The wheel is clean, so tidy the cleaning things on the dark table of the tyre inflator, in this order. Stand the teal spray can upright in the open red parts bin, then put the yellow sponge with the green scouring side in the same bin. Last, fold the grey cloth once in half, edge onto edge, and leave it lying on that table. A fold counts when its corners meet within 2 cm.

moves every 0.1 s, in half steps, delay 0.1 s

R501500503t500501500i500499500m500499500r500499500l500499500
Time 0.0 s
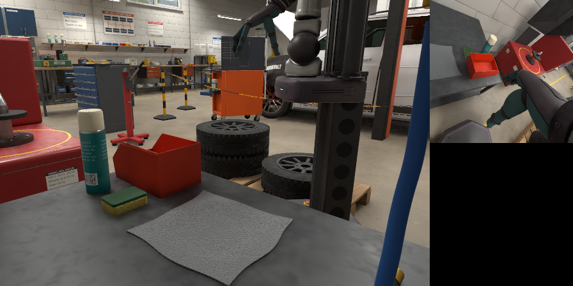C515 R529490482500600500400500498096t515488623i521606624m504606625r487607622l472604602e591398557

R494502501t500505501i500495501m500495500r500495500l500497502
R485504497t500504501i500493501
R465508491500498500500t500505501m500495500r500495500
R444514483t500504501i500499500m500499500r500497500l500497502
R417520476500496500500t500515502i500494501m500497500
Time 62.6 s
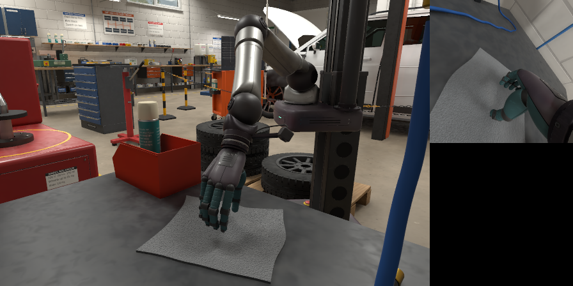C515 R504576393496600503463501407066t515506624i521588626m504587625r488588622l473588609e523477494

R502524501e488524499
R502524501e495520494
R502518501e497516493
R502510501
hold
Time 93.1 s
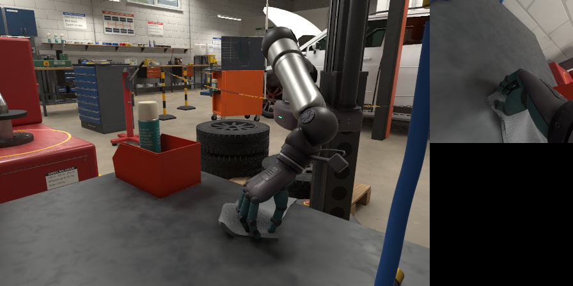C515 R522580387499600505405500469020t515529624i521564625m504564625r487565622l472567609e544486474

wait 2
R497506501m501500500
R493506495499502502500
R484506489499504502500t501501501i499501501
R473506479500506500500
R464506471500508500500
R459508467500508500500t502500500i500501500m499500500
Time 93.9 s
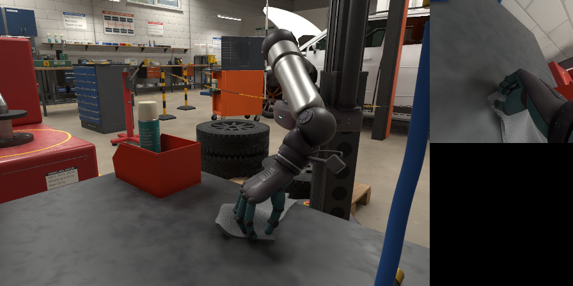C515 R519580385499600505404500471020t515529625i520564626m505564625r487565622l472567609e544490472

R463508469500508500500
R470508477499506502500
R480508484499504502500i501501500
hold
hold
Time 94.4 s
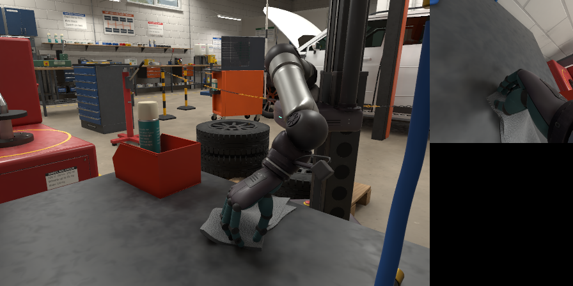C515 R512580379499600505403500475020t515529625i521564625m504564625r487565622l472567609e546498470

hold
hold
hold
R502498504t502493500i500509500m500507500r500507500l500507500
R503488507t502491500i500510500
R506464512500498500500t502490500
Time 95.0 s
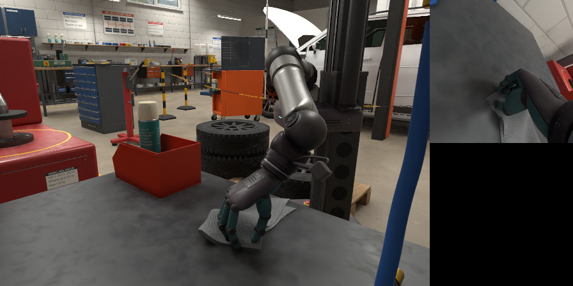C515 R512580379499600505403500475030t516525624i521571625m504569625r487570622l472572609e546498470

R512442518500494500500i500501500
R521432534500490500500t499500500i500498500
R532440549500484500500t498502500
R539458566500482500500
R546474578500478500500i500499500
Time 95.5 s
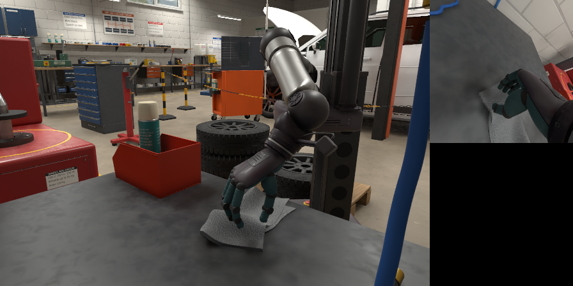C515 R516570386498600504405500468035t515521624i521572625m504571625r487572622l472574609e542482476

R549488585500478500500
R552492587503476499500
R552496587503476499500
R553496585501476498500
R550496583500478500500e505436545
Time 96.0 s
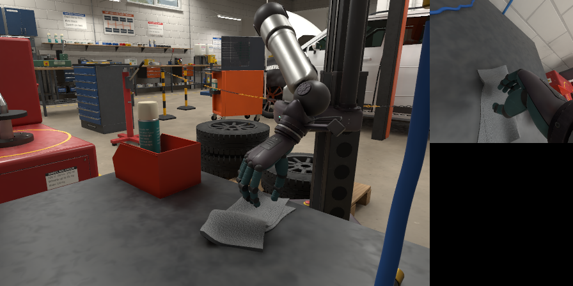C515 R526568402497600505411500453035t515522624i521571625m504571625r487572622l472574609e539465487

R546496578500480500500e509444540
R536496564500484500500e510456531
R527498545
R515498527501494498500
hold
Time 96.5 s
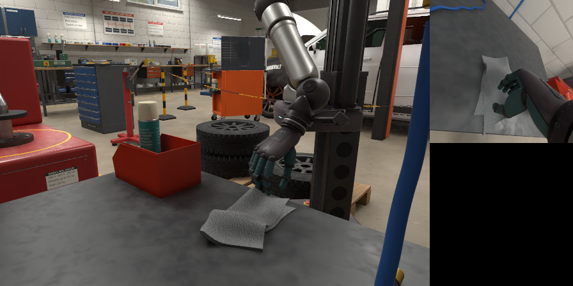C515 R533568414497600504417500445035t515522624i521571625m504571625r487572622l472574609e541457493

hold
hold
hold
R502498501500504500500t500495500i500506500m500506500r500506500l500506500
R503498502500508500500t500489500i500512500m500512500r500512500l501510500
R505500503500516500500
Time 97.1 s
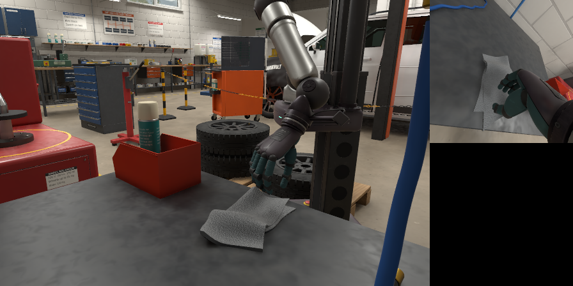C515 R533568414498600504416500446045t515517625i521577626m504577625r487577622l472579610e541456494

R505500503500524500500l500506500
R505500506500534500500
R507500507500542500500
R509502508502546501500
R507502507503548499500
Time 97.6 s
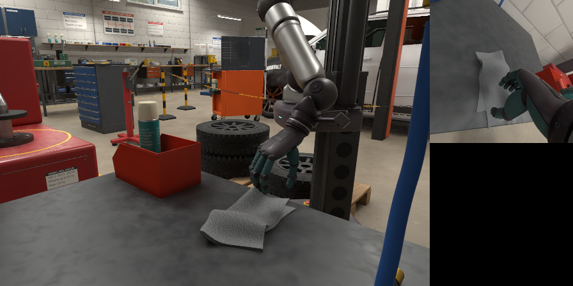C515 R534568415499600505406500466057t515511624i521583625m504583625r487583622l472585610e543458490

R509502508503548499500
R508500510501550498500
R508500510500550500500
R506500509500550500500
R509500508500550500500
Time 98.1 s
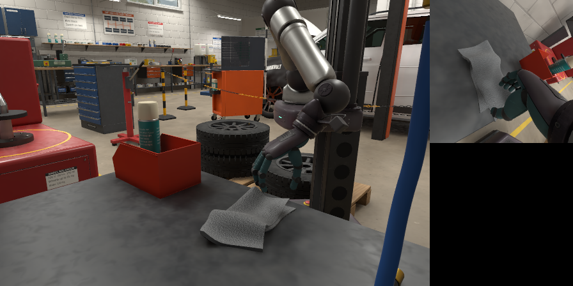C515 R535568417501600506400501500057t515511624i521583625m504583625r487583622l472585610e545462485

R509502508501550498500
R509502508501548498500
R507502507503548499500
R506502509503550499500
R506502509503550499500
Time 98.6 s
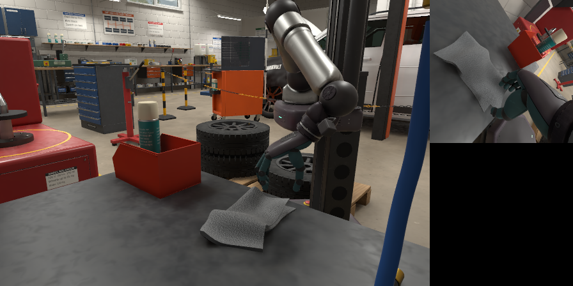C515 R537569418504600506406502534057t515511624i521583625m504583625r487583622l472585610e547468480

R507502507501550498500
R507502507500548500500
R507502507500548500500
R504502508500550500500
R504502508501550498500e503528485
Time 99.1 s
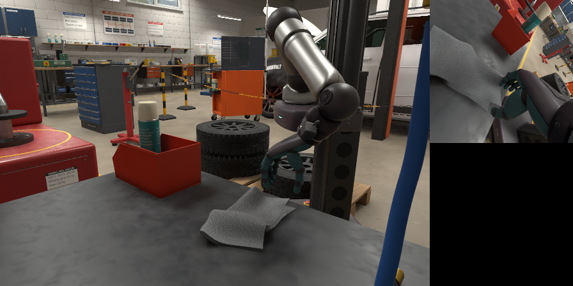C515 R538570419506600505423502564057t515511624i521583625m504583625r487583622l472585610e547473477

R504502508501550498500
R505504506501548498500
R507506507501548498500
R508510510501550498500
R511514512501550498500
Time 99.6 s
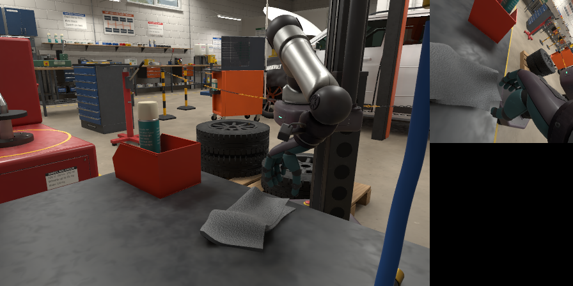C515 R539571420508600503449502586057t515511624i521583625m504583625r487583622l472585610e547479475

R511516512499550497500
R510520514499548497500
R506518512498544499500
R506518509498538499500
R505512506500528500500
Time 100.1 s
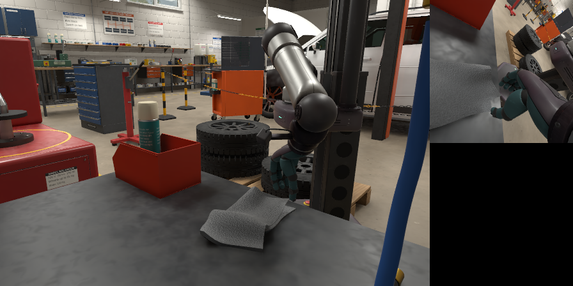C515 R541575422510600500479503598057t515511624i521583625m504583625r487583622l472585610e543483475

R504508505501520498500
hold
hold
hold
hold
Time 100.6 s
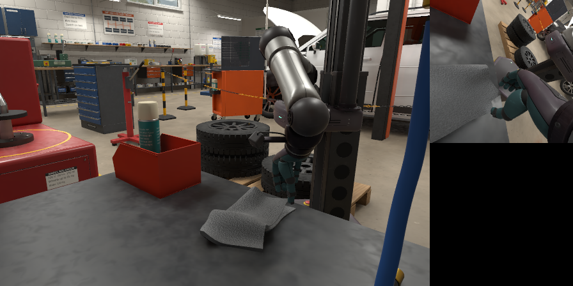C515 R541576423511599499488502599057t515511624i521583625m504583625r487583622l472585610e542485475

R502504501t500498500i500501500m500501500r500501500l500501500
R502510501
R502518501502502501500
R501520503
R502520504
R502518504
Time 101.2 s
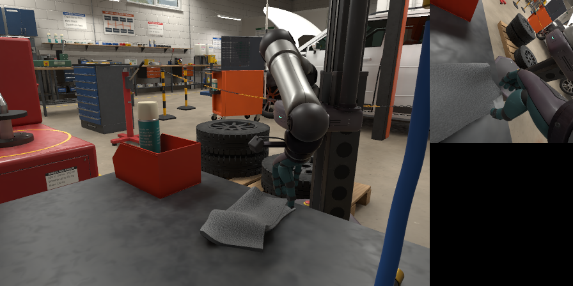C515 R541579423510599500488501599060t515509625i521584625m504584625r487584622l472586610e542487474

R501512503502500501500
hold
R502502501
Ri500501500
hold
hold
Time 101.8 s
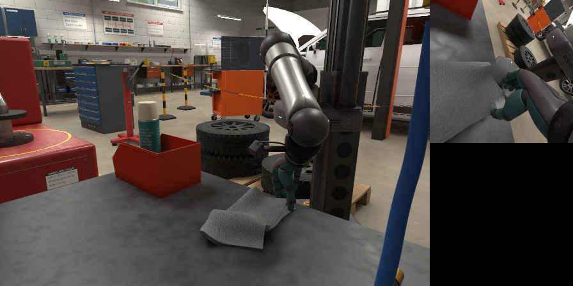C515 R541581423510600501488500599060t515509624i521584625m504584625r487584622l472586610e543489473

hold
R500502500503502499500
hold
R500504500i500501500
R503504502500498500500t501503500i500498500m500499500r500494500l500494500
R504504505500494500500t501510500i500494500m500497500
R505504506502490501500t501503500i500499500m500499500
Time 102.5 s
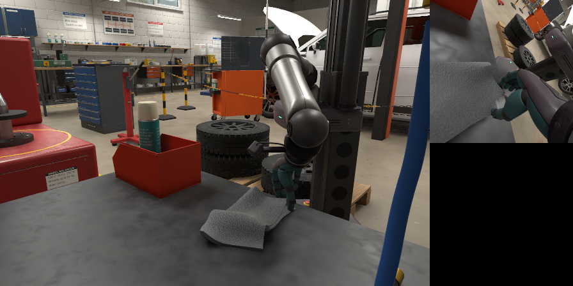C515 R541581423510599502489500599059t514510624i521584625m504584625r487581622l472583610e543489473

R504504508503488499500t501510500i500495500m500497500r500498500l500498500
R504504508503486499500t502515498i500492499m500495499r500497500l500497500
R506504509503484499500t502521497i500489499m500493499
R506504509502482501500t502520496i500489499m500492499r500495500l500496500
R504502508502482501500t501514497i500490499m500492499r500494500l500494500
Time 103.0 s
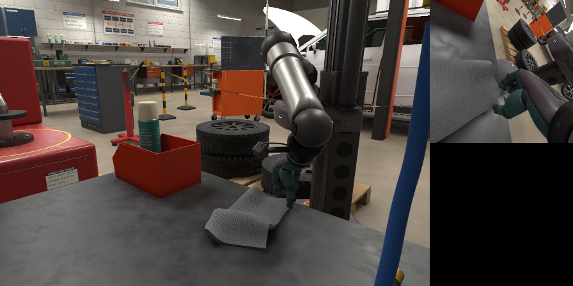C515 R542581424510599503480499598031t516529622i521574625m504576625r487576622l472578610e544488473

R505502506500482500500t500509498i500490499m500492499r500493500l500493500
R504502508500482500500t500501501i500495500m500495500r500493500l501493500
R504502508500480500500t500497501r500496500l501496500
R504504508500480500500t499491503i500503501m500501501r500501500l500501500
R504504508500478500500t499488503i500505501
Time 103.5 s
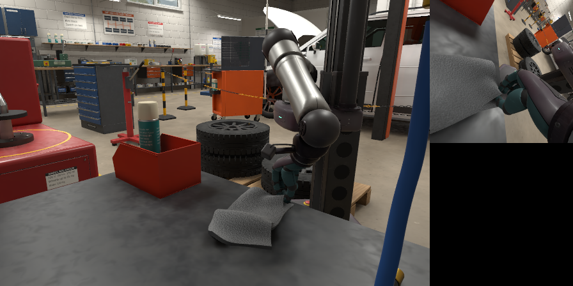C515 R542581425509599505468498595014t516537621i521564624m504568624r487567622l473569610e544486473

R505504511500478500500t499488503i500506502m500502501r500503500l500503500
R505504511500476500500i500504502m500499501r500499500l500500499
R505504511500476500500t499491502r500499500
R505506511501474498500t500500501i500499500m500499500r500494500l500494500
R505504511501472498500t500511498i500495499m500497499
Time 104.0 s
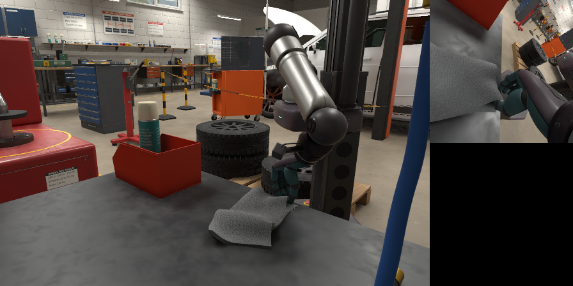C515 R542581427508600506454498589026t516527624i521567626m504568626r487568622l472570609e545482474

R503504509503474499500t501520494i500490497m500495498r500495500
R502504508502482501500t501519494i500490497l500497500
Rt501507498i500495499r500498500
Rt500497502i500500501r500498500l500497500
Rt499494503i500502501m500500501r500497500
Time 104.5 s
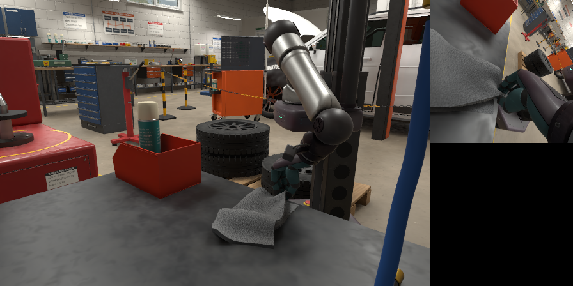C515 R543581428507599508442498582002t516544620i521559623m504563624r487562622l472564609e545481475

Rt499494503l500498500
Rt499495502i500502501r500498500l500498500
Rt500496501r500498500
Rl500498500
Rt500496501
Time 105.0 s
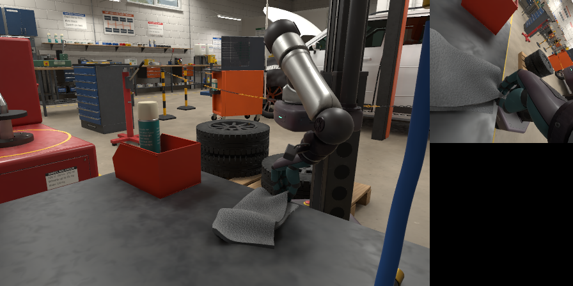C515 R543581428507599508442498582008t515538623i521559624m504563625r487559622l472561609e546481475

Ri500503501
Rt500500501i500501500m500499500
Rt501504499i500499500m500498500
Rt501509497i500496499m500497499
Rt501509497m500497499r500499500
Ri500496499
Rl501499500
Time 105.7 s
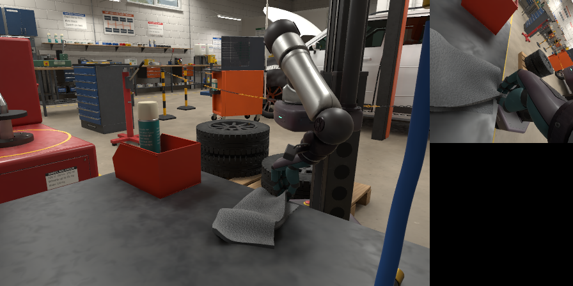C515 R543581428507599508442498582001t516543621i521557624m504560624r487558622l472560609e545481475

R502500501m500498500r500499500
R502496501497502498500
R501492498495506494500t500505498i500496499l500499500
R499484497491510492500r500499500
R497482491490512493500
R497486483493510495500
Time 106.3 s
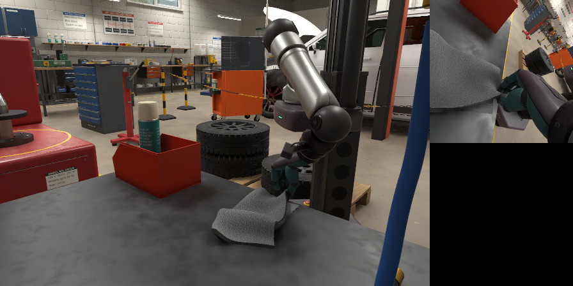C515 R543580427510599505445502584000t516544621i521557624m504559624r487556622l473558609e544479476

R496496478497510498500
R496504481
R497508486
hold
R501504498
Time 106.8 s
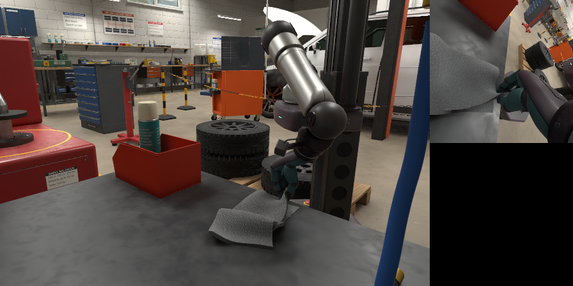C515 R542580424512599502449504586000t516544621i521557624m504559624r487556622l473558609e544482475

hold
R502500501
hold
hold
hold
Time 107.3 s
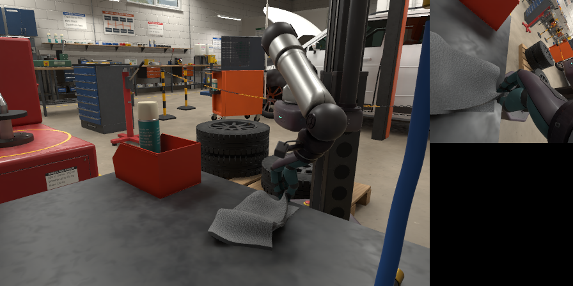C515 R542580423511599502449504586000t516544621i521557624m504559624r487556622l473558609e544482475

hold
Rt500504499
Rt500496501i500502500m500504500r500505500l499505500
Rt499484503i500511501m500511501r500511500l500510501
Rt499476503i500516501m500514501r500516500l500515500
Rt499480502i500514501m500511501r500514500l501512500
Rl500509499
hold
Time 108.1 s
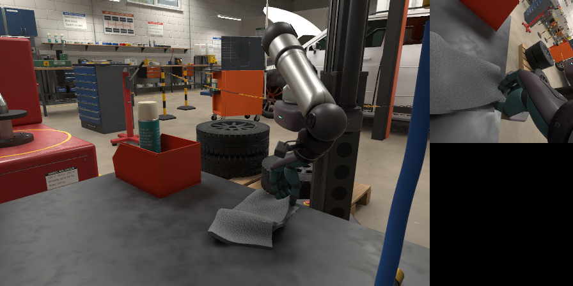C515 R542580423511599502449504586033t515524624i521572625m504572625r487571622l472572610e544482475

hold
hold
hold
R502496501
R504488501
R509476501499498502500
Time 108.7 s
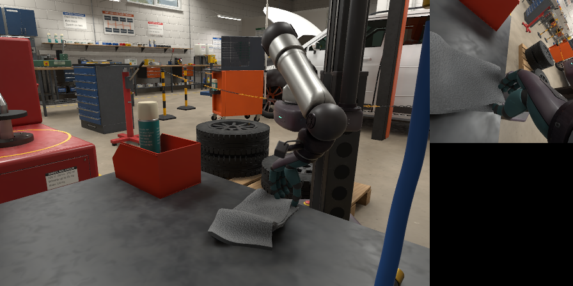C515 R542580423511599502449504586039t515520624i521574625m504574625r487575622l472577609e544482475

R514458500499496502500
R515444496499492504500t500508500i500493500m500493500r500492500l500492500
R510446490499484504500t500513500i500488500m500488500r500488500l500487500
R500458483499474504500i500488500m500488500r500488500
R489468473499464504500t501504499i500498499m500499499r500495500l501495500
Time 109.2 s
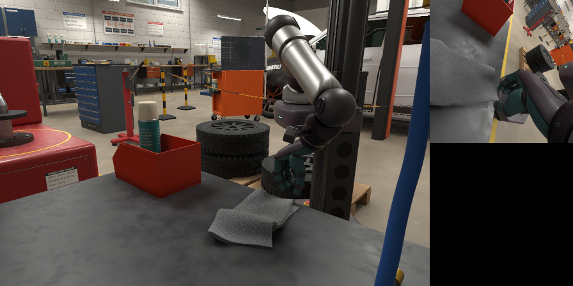C515 R544571422509600502443503582018t515530624i521564626m504564625r487564622l472565609e546477476

R481476465499458504500t501508498i500496499m500498499r500497500l501498500
R476478457498454506500t500500499i500498500m500499500
R471480453498452506500t500504499i500495500m500496500l500499500
R471482451498450506500t501507498i500494498m501496499
R469486450497450505500t500497501i500501500m500501500
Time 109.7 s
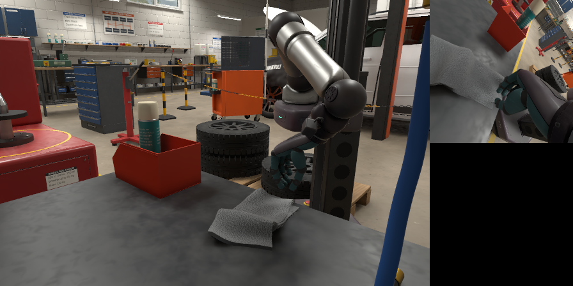C515 R539567413505600504420502560008t516536622i521558624m504560625r487561622l473563609e549476475

R469490450497450505500t500499501i500500501m501500500
R470494452497450505500t499493502i500504501m500502501
R472496456498450503500t500502500i500499500m500499500e503496499
R476500461497452501500t500499500i500501500m500501500
R476502464497452501500t500505499i500497500m500499500
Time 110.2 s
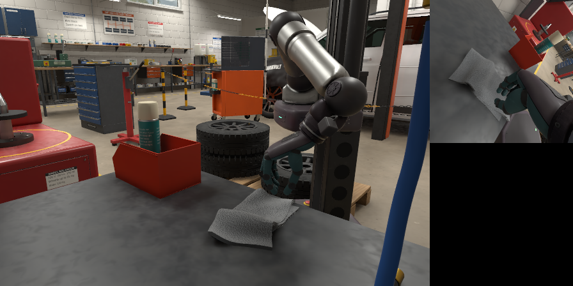C515 R533566404502600503405501530011t515534624i521560625m504561625r487561622l472563609e549475475

R476506464497450501500t500499501i500501501
R475508463497450501500i500501500
R476510461497450501500
R477510460497450501500t500499500
R476512461497452501500
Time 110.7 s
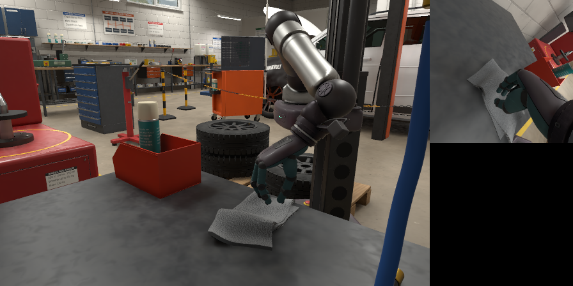C515 R528568396501600503400501496012t515533624i521560625m504560625r487561622l472563609e546475477

R474510460497452501500
R474510460497450501500
R474510460497450501500
R474512460497450501500
R474512460497452501500
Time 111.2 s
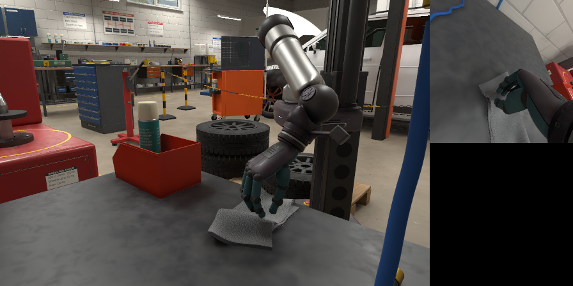C515 R522571387500600502407501462012t515533624i521561625m504560625r487561622l472563609e541478479

R476510461497452501500
R478508465498458499500
R482508470498464499500
R486504478498472499500
R490504486497482501500
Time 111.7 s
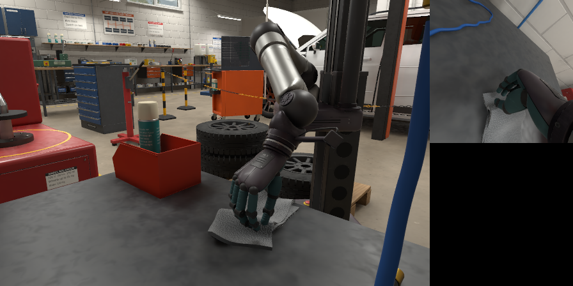C515 R518573380500600501422501438012t515533624i521561625m504560625r487561622l472563609e535483480

R496500492497490501500
hold
hold
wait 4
R502496504
hold
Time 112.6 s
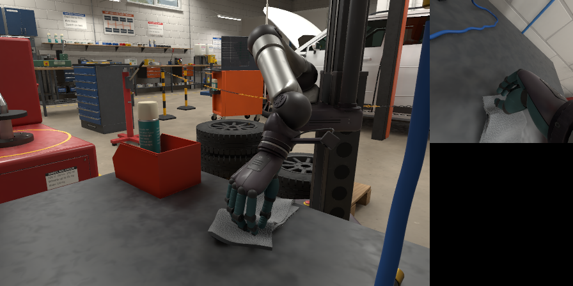C515 R517573379500600500425500434012t515533624i521561625m504560625r487561622l472563609e534483480

hold
hold
R502506504497500501500
R502514504494500501500
R503528507493500500500
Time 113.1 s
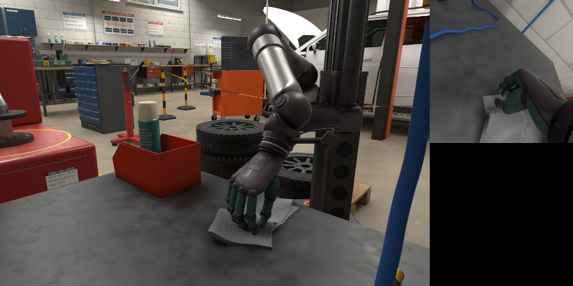C515 R517574380500600499425499434012t515533624i521561625m504560625r487561622l472563609e534483480

R504536505491500499500
R502538504
R501532503
R501520503
hold
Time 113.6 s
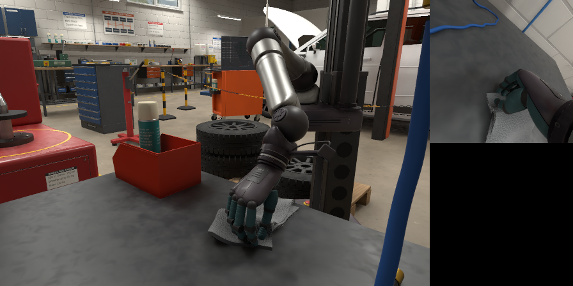C515 R517580380501600495425497434012t515533624i521561625m504560625r487561622l472563609e534485480

Rm500501500
hold
R502504501
hold
Rt500499500
Rt500499501
R501506503
Rt500499501m499500501
R502506504
R506506512499502502500
R511508522501508503500t500498500
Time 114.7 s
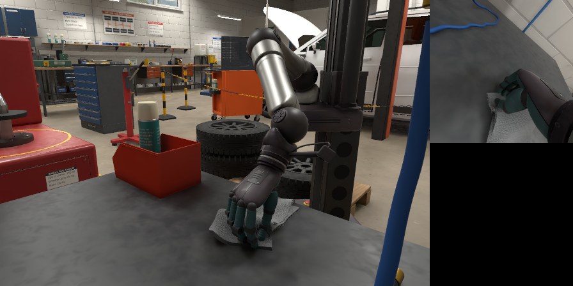C515 R517580380501600495425497434012t515533625i521561625m504561625r487561622l472563609e534486480

R522508542502516501500m501500499
R531508560502526501500m501500500
R540508579500532500500t499495501
R545508590500538500500t499494501
R545510597500540500500t499493502
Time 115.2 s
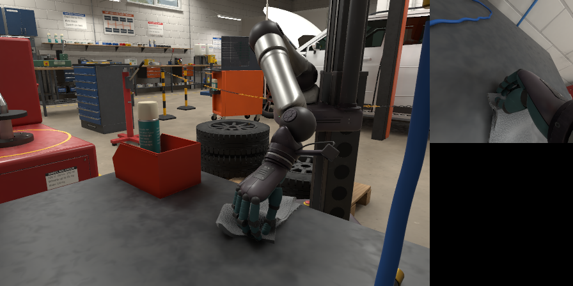C515 R522580389499600495416497446010t516536623i521561625m504561625r487561622l472563609e537477481

R545512597503542499500
R538512589503544499500t498493502m500501500
R534512582503548499500
R528512575503550499500t497492502
R528512573503550499500t497491502
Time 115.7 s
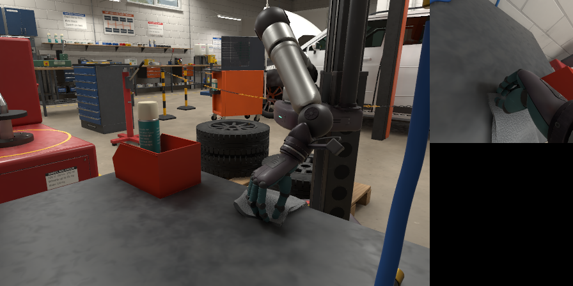C515 R529581405498600495404497473010t516535624i521561625m504561625r487561622l472563609e541470482

R523512572503552499500m499501501
R522512574502552501500t496490502
R522512574502552501500t496490502
R523512572504550501500t496490502
R522512566504546501500
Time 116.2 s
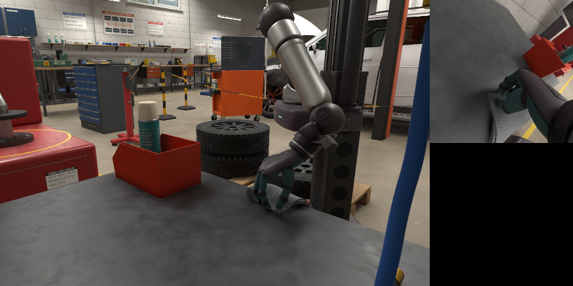C515 R533580417497600495400497504012t516534624i521561625m504561625r487561622l472563609e543469482

R520510560504540501500
R516510547503530499500t496492501
R512510535503522499500t495492501
hold
Rt495494500m501500500
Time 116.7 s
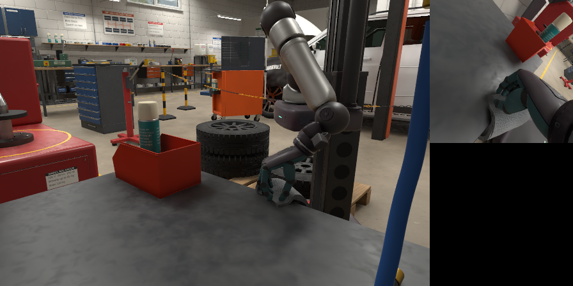C515 R536580427496600497405498531015t515530625i521561625m504561625r487561622l472563609e543468482

Rt496495500
R503510507t496496500
Rt498499500r500497500l500497500
Rt501507498i500497499m500498499r500495500l500494500
Rt502513497i500495499m500497499l500495500
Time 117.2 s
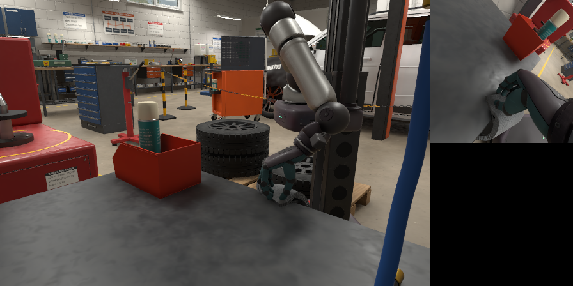C515 R536580428496600497405498532016t514530624i521560625m505561625r487559622l472562609e543468482

Rt502515496i500494498m500497499
hold
Rm500498500r500499500l500499500
Rt500501500i500499500m500500501
Rt500499500i500499500r500499500l500499500
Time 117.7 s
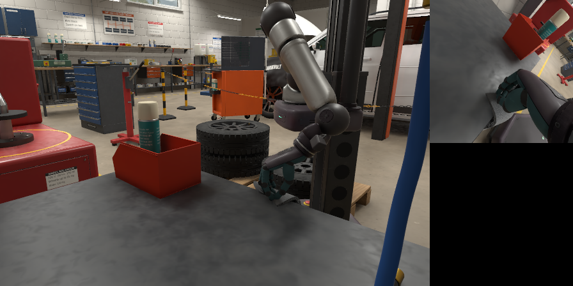C515 R536581428496600498405497532000t516544621i521555623m505556623r487555622l472558609e543468482

Rt499489504i500505502m499507503r500508500l500506500
Rm499508503r501509500
Rt499490503m499509504r501509500
Rt500489502m499508503r500502500
R503506502t500488503i500501500m499507503r500499500
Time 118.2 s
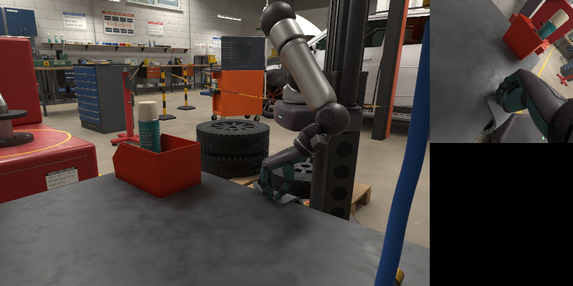C515 R536581428496600498405497532005t515540623i521560625m504559624r488563621l472563609e543468482

Rt500488503m500508503
Rt500488503m500508504r500499500
Rt500488503
Rt501487503
Rt501487503
